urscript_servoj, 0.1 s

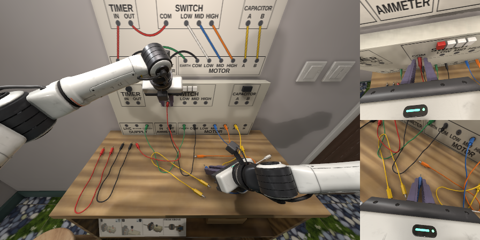R joints 94 53 -116 136 -145 54 -106, 444 -116 877, 56 32 -76, 49 -87 0, 12. L joints 95 18 -77 84 -123 88 -117, 648 66 1075, 64 1 -77, 2 -100 1, 27. Torso joints 338. Base. Head 1 35. Camera 158 1 1325, 82 1 -57, 2 -100 0
servoj([1.6446, 0.9296, -2.0219, 2.3686, -2.5368, 0.9497, -1.8491]) # right
rq_move(231) # right
servoj([1.6599, 0.3215, -1.3398, 1.4616, -2.1431, 1.5347, -2.0350]) # left
rq_move(201) # left
set_torso([0.338])
set_base([0.000, 0.000, 0.0000])
set_head([0.0158, 0.6101])

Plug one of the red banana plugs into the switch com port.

servoj([1.6432, 0.9283, -2.0224, 2.3662, -2.5373, 0.9482, -1.8493]) # right
rq_move(201) # right
servoj([1.6593, 0.3223, -1.3401, 1.4638, -2.1447, 1.5338, -2.0338]) # left
set_base([0.000, 0.000, 0.0004])
